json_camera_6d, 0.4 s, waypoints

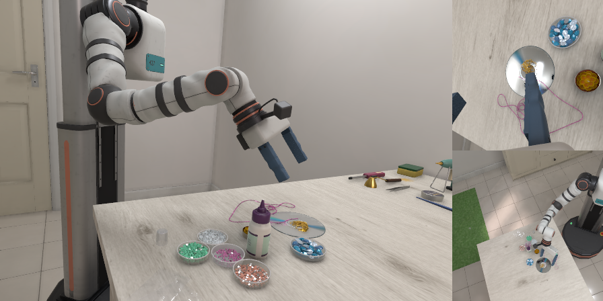R 114 48 574, 51 86 0, -55 33 -77, 96. Camera 268, 8 -97 -21
{"arm": {"position": [0.114, 0.048, 0.574], "rotation": [0.663, -0.387, -0.641, -0.551, 0.326, -0.768], "gripper": 0.096}}

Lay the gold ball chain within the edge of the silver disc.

{"arm": {"position": [0.109, 0.041, 0.573], "rotation": [0.671, -0.376, -0.639, -0.550, 0.326, -0.769], "gripper": 0.096}}
